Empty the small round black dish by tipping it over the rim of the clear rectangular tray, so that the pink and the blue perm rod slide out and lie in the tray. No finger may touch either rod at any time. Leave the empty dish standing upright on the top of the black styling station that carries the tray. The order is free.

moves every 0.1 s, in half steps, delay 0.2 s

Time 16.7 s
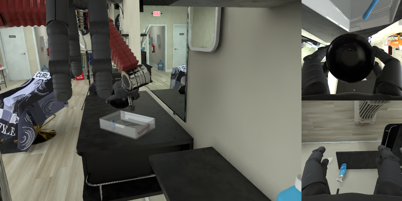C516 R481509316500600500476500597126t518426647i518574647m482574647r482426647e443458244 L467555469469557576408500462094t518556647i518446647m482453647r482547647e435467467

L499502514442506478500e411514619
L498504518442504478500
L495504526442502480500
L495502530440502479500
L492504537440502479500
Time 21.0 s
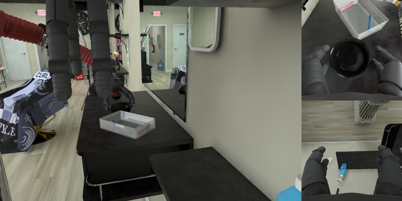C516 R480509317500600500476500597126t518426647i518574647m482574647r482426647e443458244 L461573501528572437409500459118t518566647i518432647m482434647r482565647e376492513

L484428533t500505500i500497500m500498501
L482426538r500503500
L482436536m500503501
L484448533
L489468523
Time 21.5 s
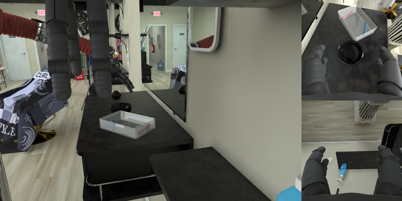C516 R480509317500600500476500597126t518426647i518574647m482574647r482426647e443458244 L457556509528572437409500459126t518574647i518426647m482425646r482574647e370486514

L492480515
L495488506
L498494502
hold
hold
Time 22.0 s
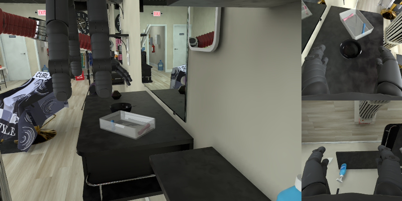C516 R480509317500600500476500597126t518426647i518574647m482574647r482426647e443458244 L455550513528572437409500459126t518574647i518426647m482426647r482574647e368484515

hold
hold
hold
hold
hold
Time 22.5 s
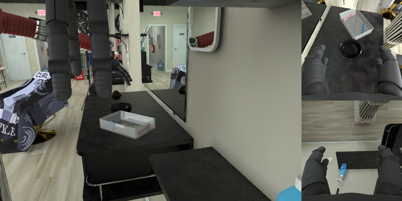C516 R480509317500600500476500597126t518426647i518574647m482574647r482426647e443458244 L455550513528572437409500459126t518574647i518426647m482426647r482574647e368484515

hold
hold
hold
hold
hold
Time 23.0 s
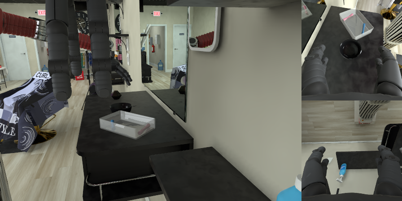C516 R480509317500600500476500597126t518426647i518574647m482574647r482426647e443458244 L455550513528572437409500459126t518574647i518426647m482426647r482574647e368484515

done
